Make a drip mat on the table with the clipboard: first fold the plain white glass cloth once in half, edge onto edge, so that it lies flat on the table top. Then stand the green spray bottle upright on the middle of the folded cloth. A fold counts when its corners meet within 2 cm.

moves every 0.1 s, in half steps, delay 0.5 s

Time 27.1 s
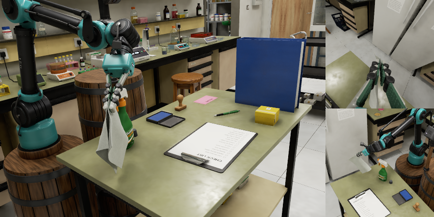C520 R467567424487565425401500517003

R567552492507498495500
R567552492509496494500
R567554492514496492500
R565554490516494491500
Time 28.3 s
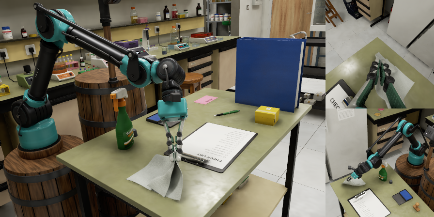C520 R507602417502579439400508506003

R513516498511486496500
R508510500509490498500
R504504501504494499500
hold
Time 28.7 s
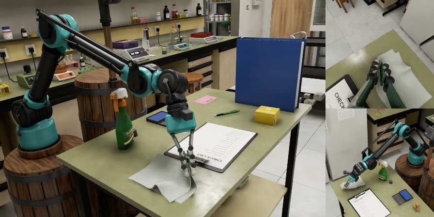C520 R515612416515587453401511489003

hold
hold
hold
hold
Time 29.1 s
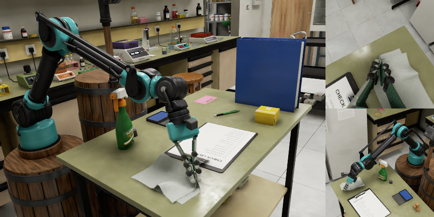C520 R517615415520590460403514482003

R498498500
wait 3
R500496502500500500540
R500496502500500500540
R500498502500500500540
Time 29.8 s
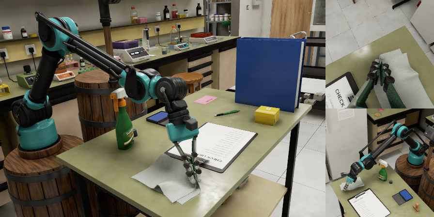C520 R517615415520590460403514482003

R500498502500500500540
R498498502500500500540
hold
hold
R500496502
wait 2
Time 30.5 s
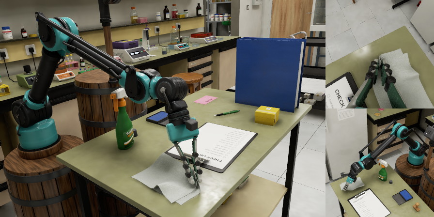C520 R517615415520590461403514482025

R497486506500500500523
R493468515
R485456528502502500540
R474454540504508499535
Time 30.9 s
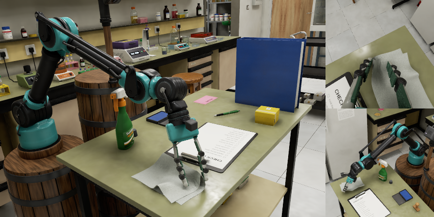C520 R517615415520590461403514482045

R472466541508516500531
R477484534514526501500
R486496522516532501508
R489500514516532501500
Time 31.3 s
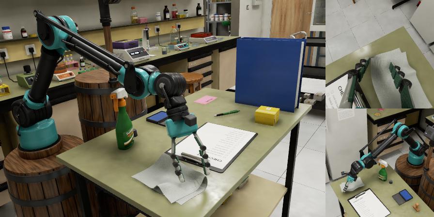C520 R515610418520590461402514483075

R491500513516532501503
R492500511518532499500
R494500509518532499500
R495500507516532501500
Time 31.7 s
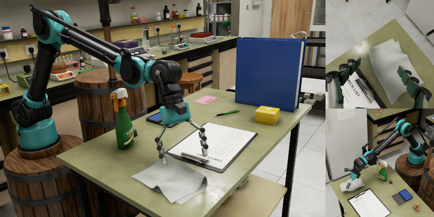C520 R511606425512594467401515504110

R495500507516532501503
R495500505518532499500
R495500503518532499500
R497500504516532501500
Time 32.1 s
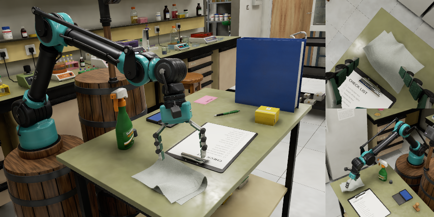C520 R509606427507597476405513527113

R499500506514530501500
R499500506514526501500
R497500504512520500500
R498500502508516500500
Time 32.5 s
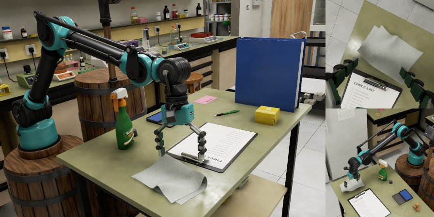C520 R508607428501599489416507553116

R498498502504510499500
hold
R500496502
hold
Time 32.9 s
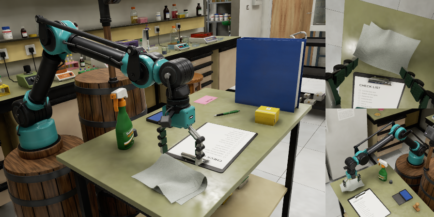C520 R508608428500600499427501568116

hold
R498508500500506500500
R496522497500510500500
R496534497500510500500
R500540500500508500500
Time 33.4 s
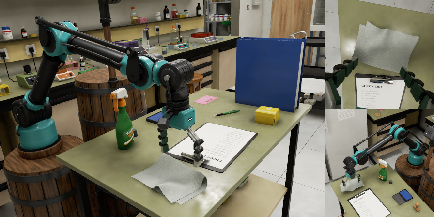C520 R508608428500600500429500570116

R502534502
R504526503
R503520505
R503516505
R507508505
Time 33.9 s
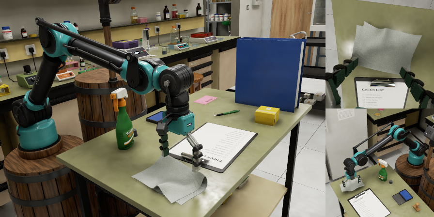C520 R508615427500600500434500575116

R511504506
R511500508
R511498508
R513496509
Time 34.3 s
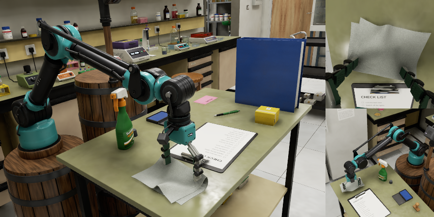C520 R509620428500600500434500575116

R511496506
R505496505
hold
R500498502
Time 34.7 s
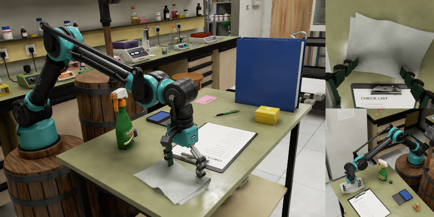C520 R511621429500600500434500575116

hold
hold
R504498501
R508498501
